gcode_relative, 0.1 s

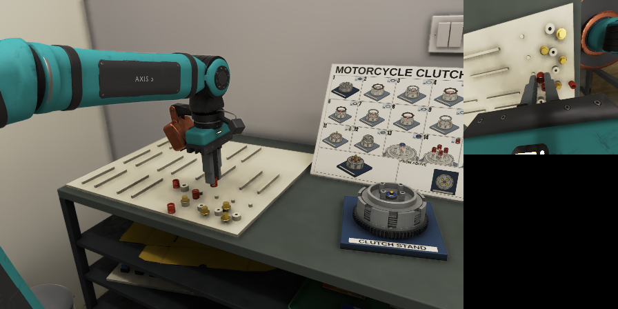R 448 -99 939, 0 0 -100, -98 19 0, 15. Camera -291 -443 1312, 86 35 -37, 35 -94 -6

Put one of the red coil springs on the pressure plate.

G91 G1 X1.6 Y-21.7 Z7.9 A-0.1 B0.0 C1.0 S0.0
